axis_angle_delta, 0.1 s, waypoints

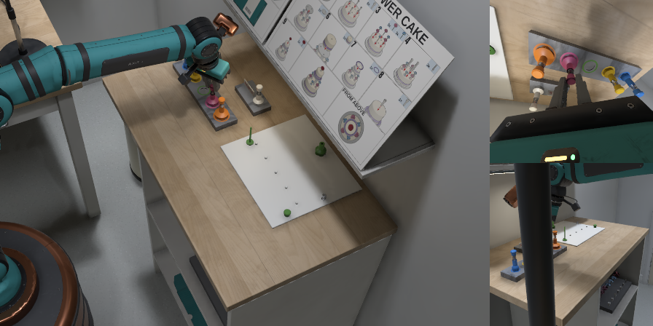R 822 47 93, 21 13 -97, -52 85 0, 17. Camera 226 -1099 1415, 33 52 -79, 87 -48 4

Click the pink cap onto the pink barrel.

position: 0.0 0.1 -0.3; rotation: -0.12 0.32 0.94 0.1; gripper: 0.0
